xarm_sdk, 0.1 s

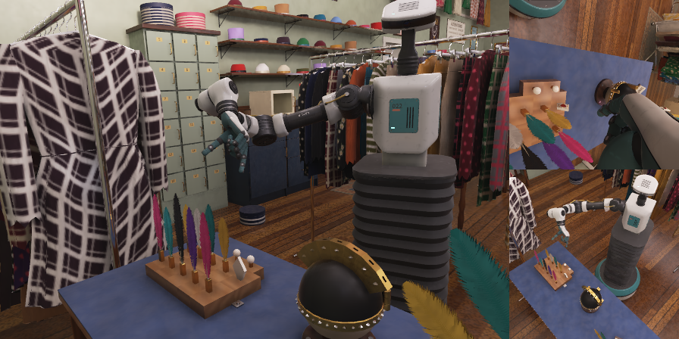R 477 -438 325, 69 -19 -70, -19 89 -42, 72, tips 15 -12 123, 15 105 124, 6 43 75, -10 40 66, -21 39 60. Base. Camera 1302 96 506, -86 -46 -21, -46 89 -5
arm.set_servo_cartesian([477.0, -438.0, 324.6, -148.9, 35.1, -148.8])
arm.set_gripper_position(635)
arm.move_thumb(15.1, -12.3, 123.0)
arm.move_index(15.1, 105.4, 123.7)
arm.move_middle(6.1, 43.4, 74.6)
arm.move_ring(-9.8, 40.1, 66.2)
arm.move_little(-21.0, 38.7, 59.9)
base.move(0.0, 0.0, 0.0)

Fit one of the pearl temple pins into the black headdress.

arm.set_servo_cartesian([475.8, -423.1, 274.7, -164.8, 31.2, -166.6])
arm.move_thumb(14.9, -12.0, 123.1)
arm.move_index(15.4, 105.7, 124.2)
arm.move_middle(6.2, 44.0, 75.0)
arm.move_ring(-9.9, 40.1, 66.2)
arm.move_little(-20.7, 38.7, 59.7)
